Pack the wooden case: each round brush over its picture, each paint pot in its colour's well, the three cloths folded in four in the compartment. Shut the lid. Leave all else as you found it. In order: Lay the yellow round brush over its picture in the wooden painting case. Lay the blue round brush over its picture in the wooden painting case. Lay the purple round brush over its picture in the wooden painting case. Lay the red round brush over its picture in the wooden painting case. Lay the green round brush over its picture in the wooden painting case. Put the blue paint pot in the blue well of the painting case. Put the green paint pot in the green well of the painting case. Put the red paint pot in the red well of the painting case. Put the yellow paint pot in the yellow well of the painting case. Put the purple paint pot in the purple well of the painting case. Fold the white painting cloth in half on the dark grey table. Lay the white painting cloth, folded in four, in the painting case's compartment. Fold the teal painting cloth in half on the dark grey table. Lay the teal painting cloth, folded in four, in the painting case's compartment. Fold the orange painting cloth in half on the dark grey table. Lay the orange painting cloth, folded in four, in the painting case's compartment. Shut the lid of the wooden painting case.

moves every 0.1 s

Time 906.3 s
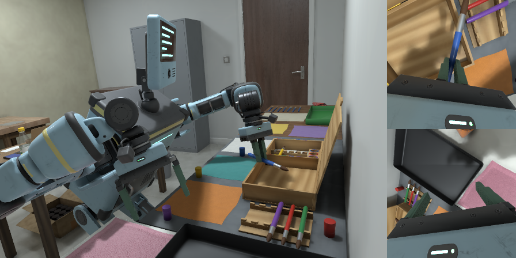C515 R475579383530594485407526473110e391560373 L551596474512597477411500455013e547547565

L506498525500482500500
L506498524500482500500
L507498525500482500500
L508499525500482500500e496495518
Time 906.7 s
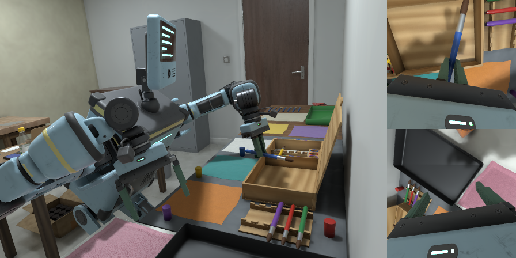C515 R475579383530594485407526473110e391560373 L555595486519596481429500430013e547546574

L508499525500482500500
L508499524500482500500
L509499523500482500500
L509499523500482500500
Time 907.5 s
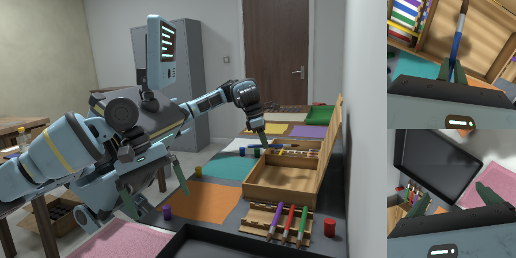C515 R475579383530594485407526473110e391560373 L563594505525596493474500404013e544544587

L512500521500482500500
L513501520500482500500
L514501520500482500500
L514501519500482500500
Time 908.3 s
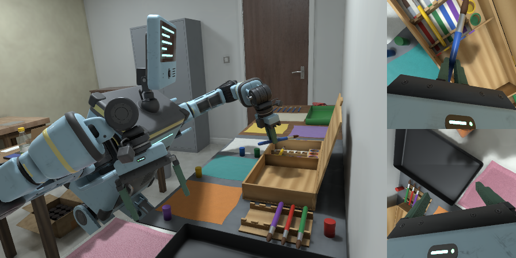C515 R475579383530594485407526473110e391560373 L577595523524597508532500405013e543546593

L513502515500482500500
L513502514500482499500
L514503514500482499500
L518504516500482500500
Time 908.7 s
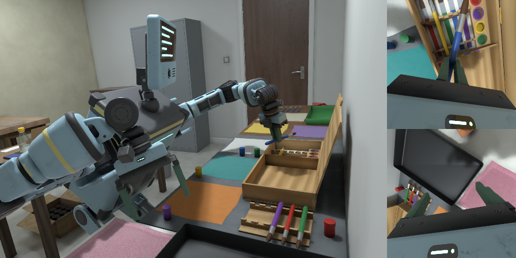C515 R475579383530594485407526473110e391560373 L583597529522597514557499418013e543546593

L523506518500482500500
L527509518500482500500
L529511516500482500500
L528512513501482500500
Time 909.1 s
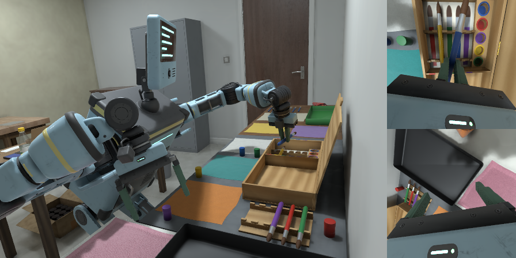C515 R475579383530594485407526473110e391560373 L595600536516597520578500437013e544549590

L525512510501483499500
L519516507500488499500
L513520505500493499500e504506492
L507519503500496500500
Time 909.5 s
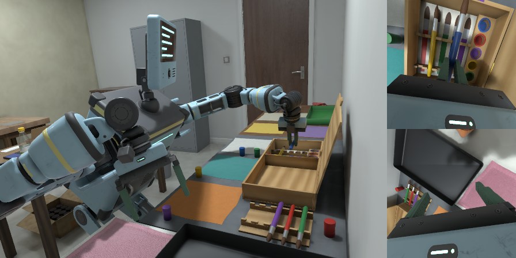C515 R475579383530594485407526473110e392561373 L603608539512596523588500453013e546552585

L502513500
L500506499
hold
hold
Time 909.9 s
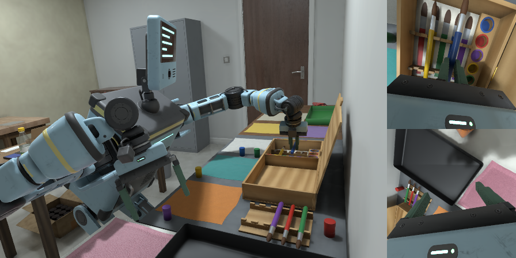C515 R475579383530594485407526473110e392561373 L604611539512597523589500454013e547553585

L500503500
L500506500
L500511499500501500500
L500514499
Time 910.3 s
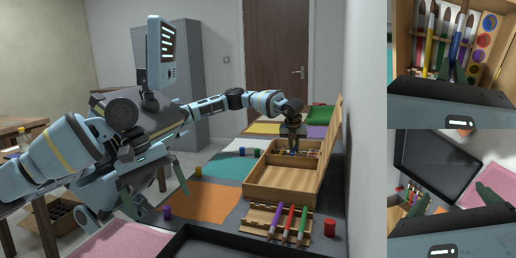C515 R475579383530594485407526473110e392561373 L604614539512597523589500454013e547555585

L500515500
L500513500
L500509500
L500505500
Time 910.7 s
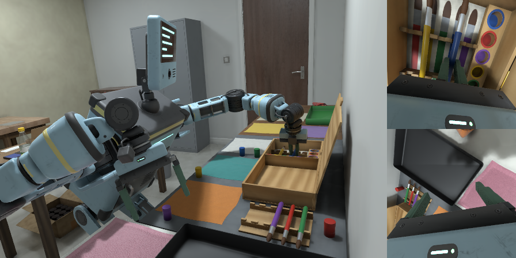C515 R476579383530594485407526473110e392561373 L604620539512597523589500454013e547557585

hold
L500501500
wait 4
L500501500
L500502500
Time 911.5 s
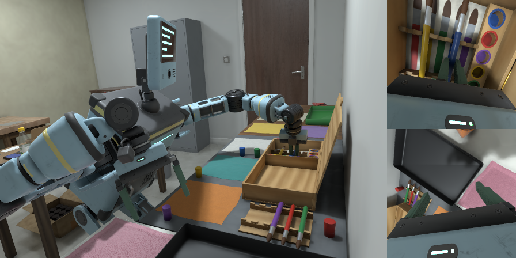C515 R475579383530594485407526473110e392561373 L604620539512597523589500454013e547557585

L500502500
L500502500
L500500500
hold
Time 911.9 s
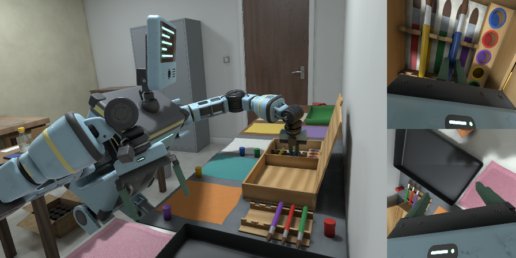C515 R475579383530594485407526473110e392561373 L604621539512597523589500454013e547558585

hold
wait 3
L500500500500500500511
hold
hold
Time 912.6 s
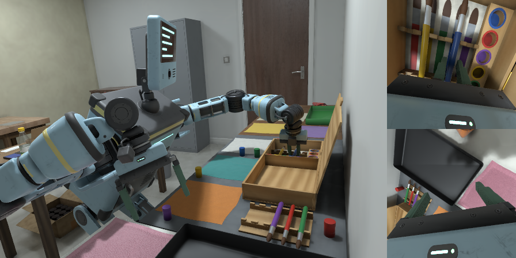C515 R475579383530594485407526473110e392561373 L604621539512597523589500454024e548558585

hold
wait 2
L500496500
L500490500
L500481500
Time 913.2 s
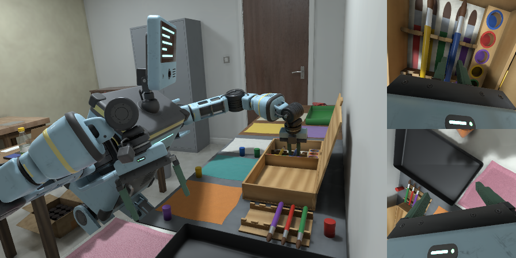C515 R476579383530594485407526473110e392561373 L604618539512597523589500454024e547557585

L499473499
L495466497500502500500
L490466494500505500500
L486475491500511500500
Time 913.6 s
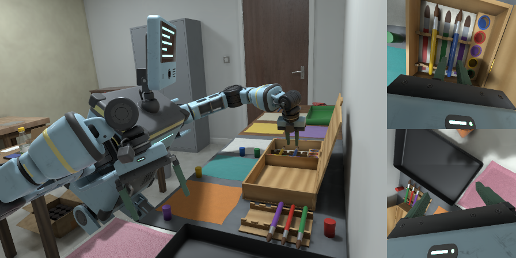C515 R475579383530594485407526473110e392561373 L601604537514597522586499448024e546551586

L483486488500516500500
L480493486500517500500
L478495483500518500500
L477495480500518501500
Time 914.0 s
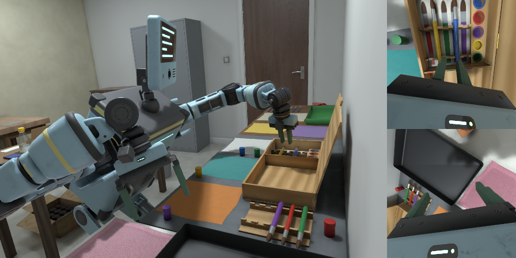C515 R475579383530594485407526473110e392561373 L592600531519596518569499427024e545549589

L477495479500518501500e498493500
L480497480500518500500
L483498481500518500500
L487499483500518500500
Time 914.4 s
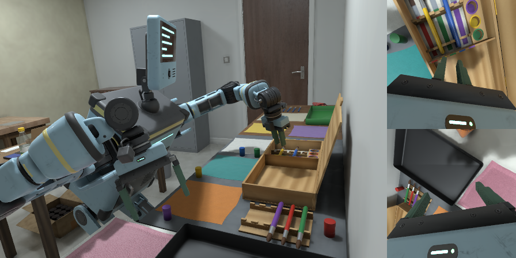C515 R475579383530594485407526473110e392561373 L584599524523596513549500413024e544547589

L489499483500518500500
L489499483500518501500
L488499483500518501500
L488499482500518500500
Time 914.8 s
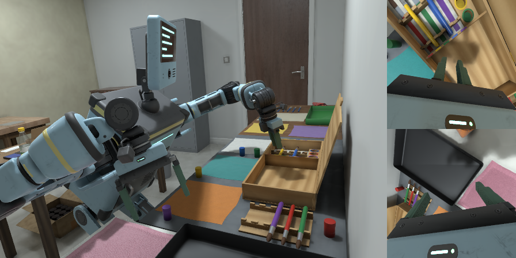C515 R475579383530594485407526473110e392561373 L578598516525597505520500402024e544547588

L489499481500518500500
L489499481500518500500e501497493
L489499480500518500500e501496492
L489499479500518500500
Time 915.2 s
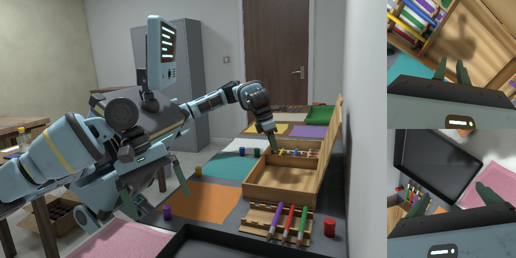C515 R475579383530594485407526473110e392561373 L572598507526596498492500400024e545546585

L490500479500518500500
L491500479500517500500
L491499478500518500500
L492500478500518500500
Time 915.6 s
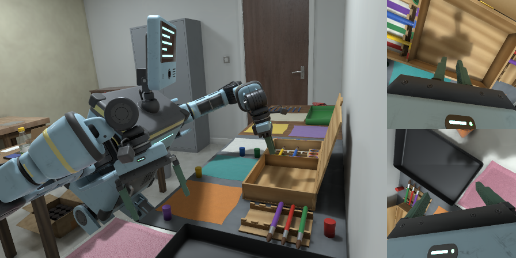C515 R475579383530594485407526473110e392561373 L568598498525596491465500406024e546546580

L493500478500518500500
L494500477500518500500
L494500476500518499500
L495500476500518498500e501498487
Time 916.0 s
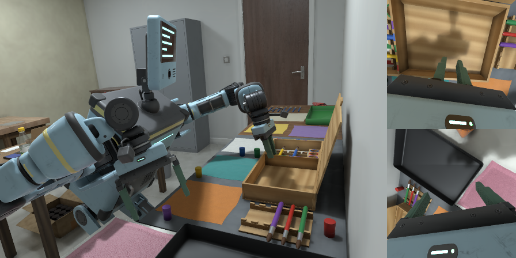C515 R476579383530594485407526473110e392561373 L565598487522596485441501419024e547547574

L495500476500518498500
L496500476500518498500
L497500475500518499500
L497501475500518499500
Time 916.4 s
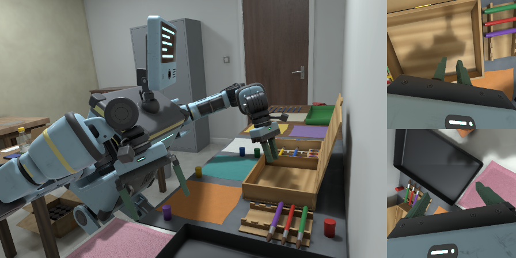C515 R475579383530594485407526473110e392561373 L563598477519596479421502439024e547548566

L498501475500518498500
L498501475500517498500
L498501476500517498500
L497501476500518498500
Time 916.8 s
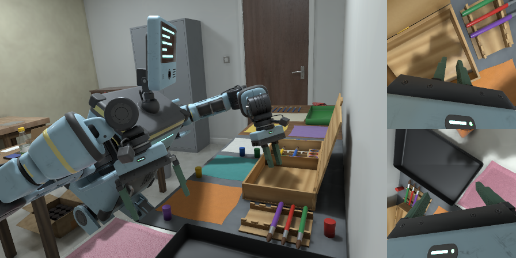C515 R475579383530594485407526473110e392561373 L561598467516595475409505459024e548550558

L497501477500518499500
L497502477500518499500
L497502477500518498500
L495503475500518497500
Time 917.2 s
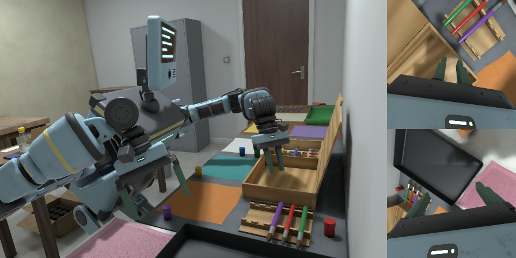C515 R476579383530594485407526473110e392561373 L559599456510595471401507489024e547552550

L494504471500518497500
L493504468501518497500
L491505468501517497500
L490507469501517496500
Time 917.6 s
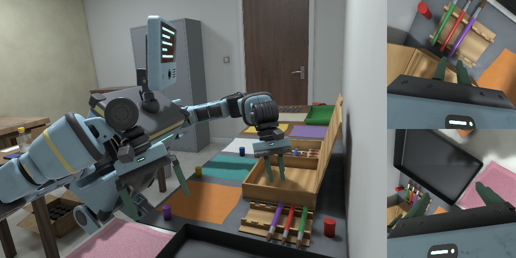C515 R475579383530594485407526473110e392561373 L555601442506595469402512516024e544555537

L489507470501518496500
L489507472501518496500
L490508475501516496500
L492512479500513497500
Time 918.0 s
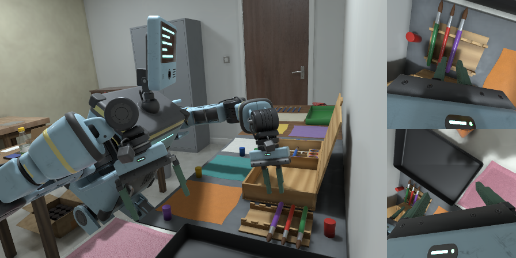C515 R475579383530594485407526473110e392561373 L550605430504595469410517541024e539558525

L495516485500508499500
L498516492500504499500
L499513497
L499507500
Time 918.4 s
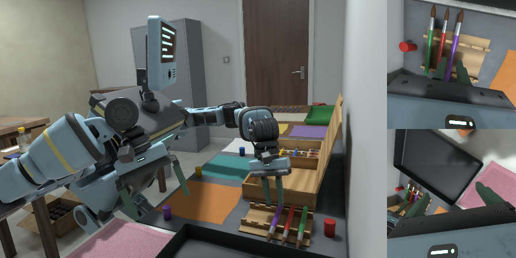C515 R476579383530594485407526473110e392561373 L549611427503595469413518546024e537561521

hold
hold
hold
L501503500
L501507500500499501500
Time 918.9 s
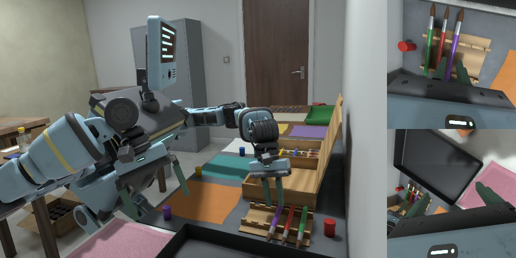C515 R475579383530594485407526473110e392561373 L549612427503595469413518545024e537562521

L502513499
L502517499
L502518499
L502516499
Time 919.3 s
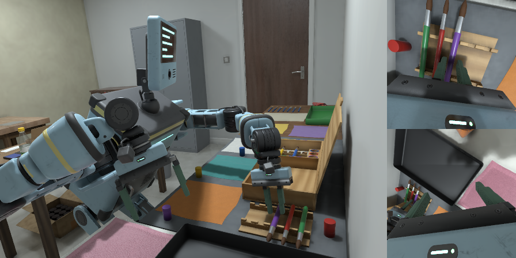C515 R475579383530594485407526473110e392561373 L550619427503595469412517545024e537566521

L502510499
L501506500
L501503500
Le499495498
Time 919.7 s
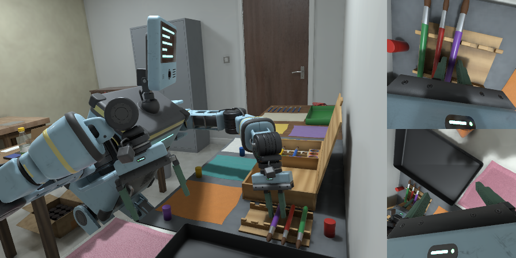C515 R475579383530594485407526473110e392561373 L550622427503595469412517545024e537568520

hold
hold
L499501500501500500494
L500500500
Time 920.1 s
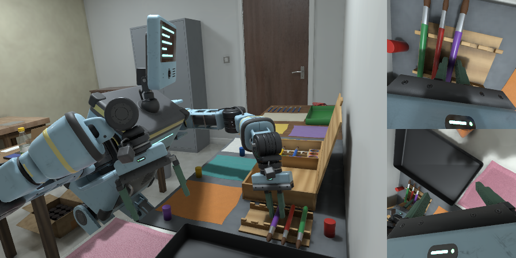C515 R476579383530594485407526473110e391561373 L550622427503595470412517545018e536566520

L500500500500500500494
hold
L500500500500500500495
hold
L500500500500500500495
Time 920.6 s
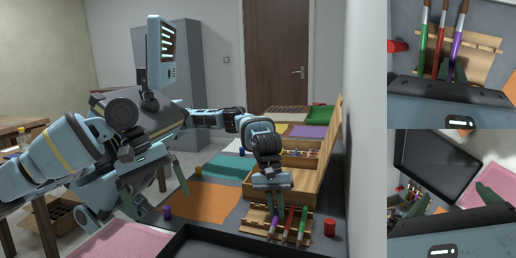C515 R475579383530594485407526473110e391561373 L550622427503595470412517545014e536566520

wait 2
L500496500
L500490500
L499481501
L499473502
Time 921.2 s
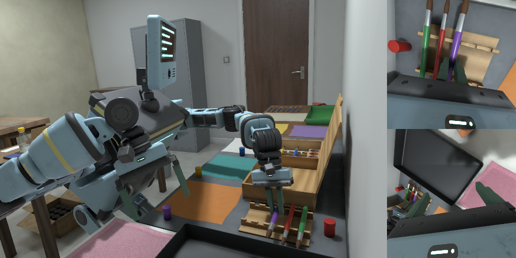C515 R476579383530594485407526473110e391561373 L550617427503595470412517545014e536564520

L498466507499499501500
L497465512500497501500
L497474518500491502500
L497485523500486504500
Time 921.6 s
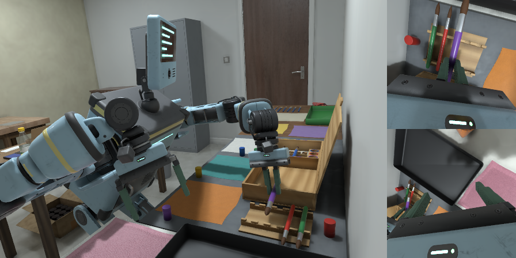C515 R476579383530594485407526473110e391561373 L550605431503595469411517542014e539556525

L498491527501484505500
L497492530501483506500
L497493532501483505500
L497493532501483505500
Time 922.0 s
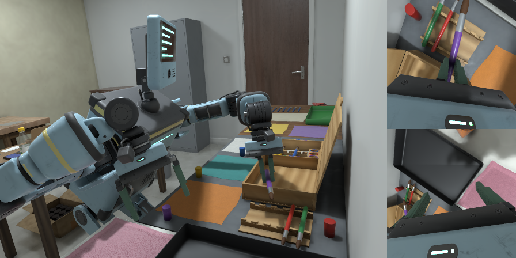C515 R476579383530594485407526473110e391561373 L549600445504596471401509515014e544553538

L498494533501483505500
L500494533500483505500
L501495533500483505500
L502496531501483504500
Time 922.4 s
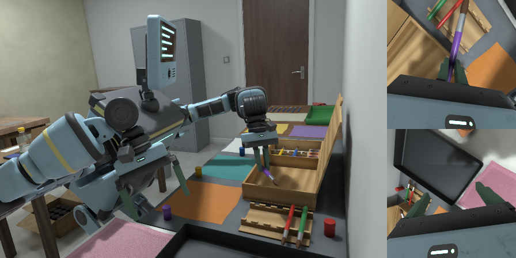C515 R475579383530594485407526473110e391561373 L549597459504596473401501489014e547550551

L503497527501483502500
L503497524500483501500
L504497523500483500500
L505498523500482500500e498492520
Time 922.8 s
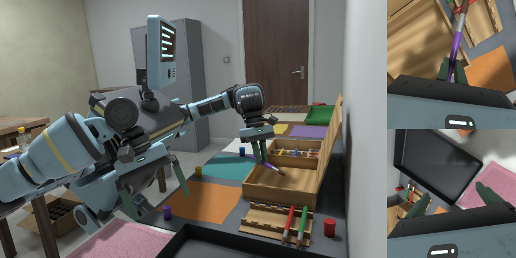C515 R475579383530594485407526473110e391561373 L551596471509597475407500463014e548548561

L505498523500482500500
L505498524500483500500
L505498524500483500500
L506499524500482500500
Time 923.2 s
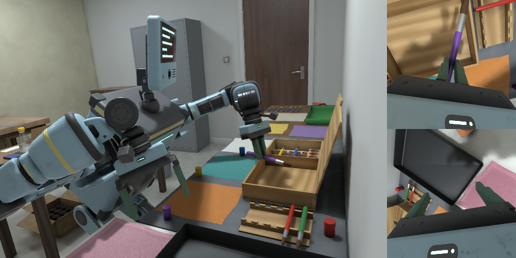C515 R475579383530594485407526473110e392561373 L553595481515596479420499439014e547546570

L507498524500482500500
L507498524501483500500
L507499524501483500500
L508500523500483500500e496496516
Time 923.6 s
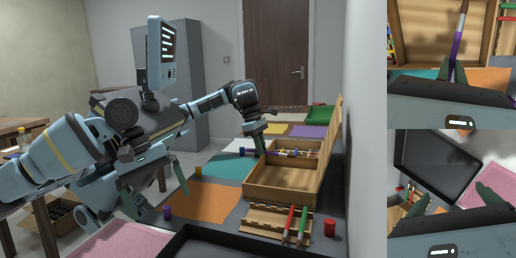C515 R475579383530594485407526473110e392561373 L557595492521597484440500420014e546545578

L509500523500482500500
L509499522500482500500
L510500521500483500500
L511500522500483500500
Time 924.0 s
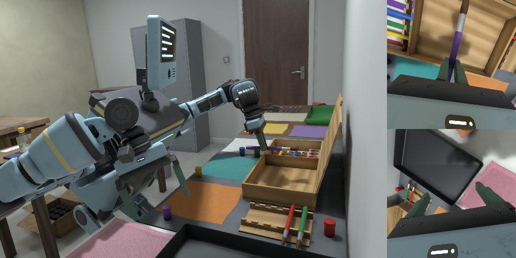C515 R475579383530594485407526473110e392561373 L561595501524597490463500407014e544544584

L511500521500483500500
L511500521500482500500
L511501520500482500500
L512501520500482500500e496497508
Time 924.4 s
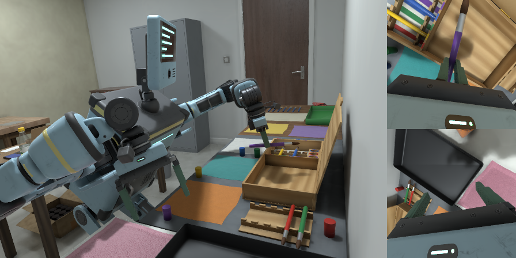C515 R475579383530594485407526473110e392561373 L567595510526597497490499401014e543545589

L513501519501483500500
L513501519500483500500
L514501518500483500500
L514502518500482500500
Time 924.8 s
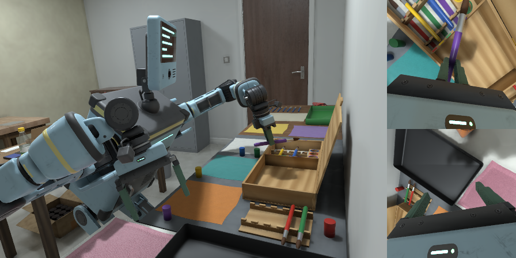C515 R475579383530594485407526473110e392561373 L572595518526597503513499401014e542545592

L514502517500482500500
L514502516500483500500
L514502515500483500500
L514502514500483500500
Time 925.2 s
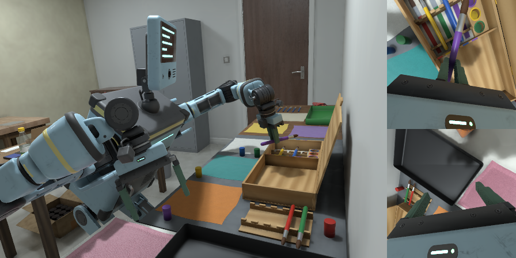C515 R475579383530594485407526473110e392561373 L579596525523597510542500409014e542546593

L514502513500482500500
L515503512500482500500
L522505513500483499500e502500495
L529508516499483498500e502501496
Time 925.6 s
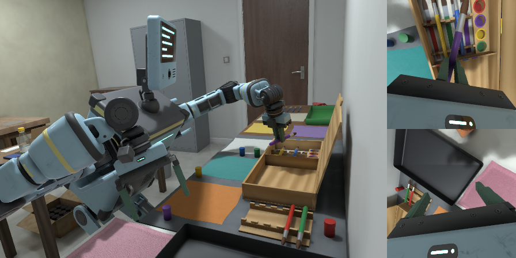C515 R475579383530594485407526473110e392561373 L587598531520597516565500424014e543547592

L534509514498483497500
L536511510498483496500
L536511506498483496500
L534512505498484497500
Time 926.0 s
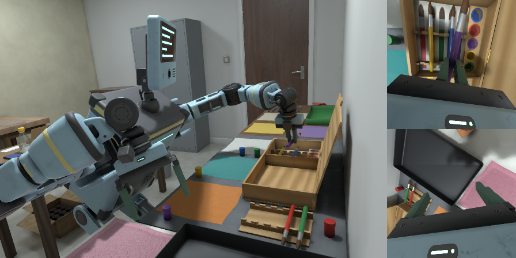C515 R475579383530594485407526473110e392561373 L603602535519596518583494444014e545550586

L526516504499489497500
L516519502499494498500
L508518501500497499500
L502513499
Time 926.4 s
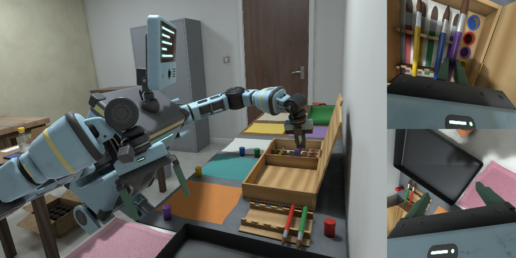C515 R476579383530594485407526473110e392561373 L611610536519596519589492454014e548554581

L500507499
hold
L500500501499500500500
hold
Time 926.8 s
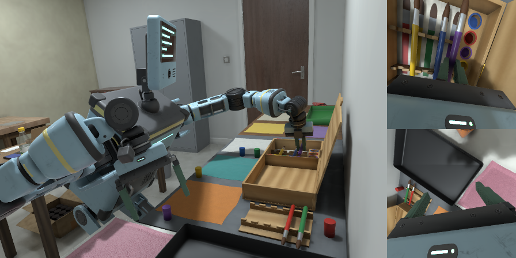C515 R475579383530594485407526473110e392561373 L611612536519596519589491454014e548555582

hold
L500502499
L500505499
L500510500501500500500
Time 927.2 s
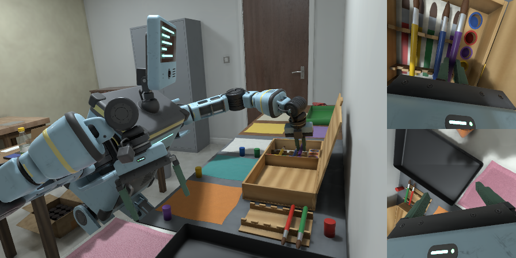C515 R475579383530594485407526473110e392561373 L611612536519596519589491454014e548555582

L500513500
L500514500
L500512500
L500508500
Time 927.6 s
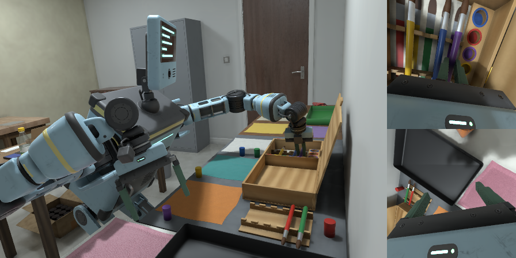C515 R475579383530594485407526473110e392561373 L611618536519596520589492454014e548558581

L500505500
hold
hold
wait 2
L500501500
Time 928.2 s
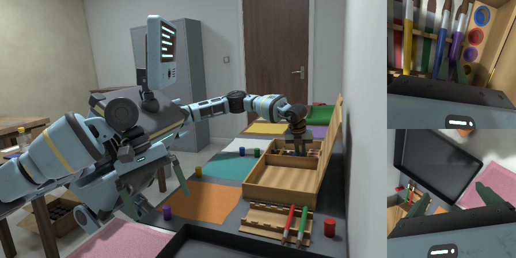C515 R475579383530594485407526473110e392561373 L611620536519596519589492454014e548558581

hold
L500502500
L500502499
L500502500
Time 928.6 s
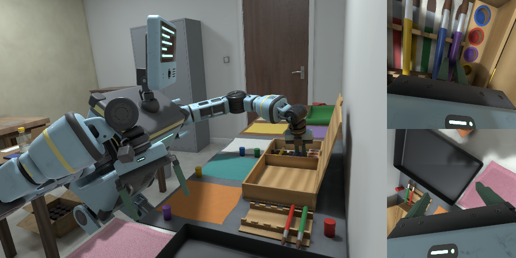C515 R475579383530594485407526473110e392561373 L611620536519596519589491454014e548558581

L500500500
hold
hold
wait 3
L500500500500500500510
